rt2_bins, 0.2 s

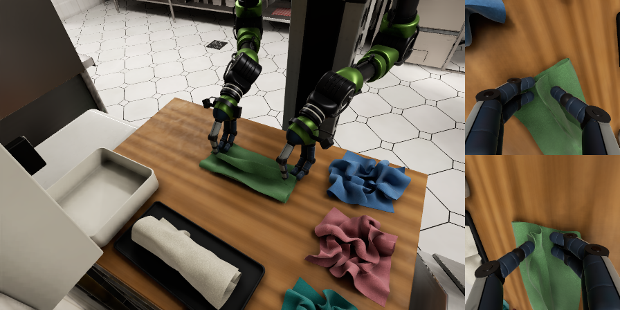R 497 -105 29, 47 0 -88, -88 4 -47, 22, tips 0 -20 146, 12 19 146, -12 19 147. L 498 118 29, 47 0 -88, 77 -50 40, 22, tips 0 20 146, 12 -19 147, -12 -19 147. Base. Camera 960 251 600, -57 -39 -72, -50 87 -7

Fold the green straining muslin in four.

0 117 128 128 128 147 128 194 128 126 128 128 130 128 128 130 128 118 128 128 127 148 128 193 128 130 128 128 126 128 128 126 128 128 128 128
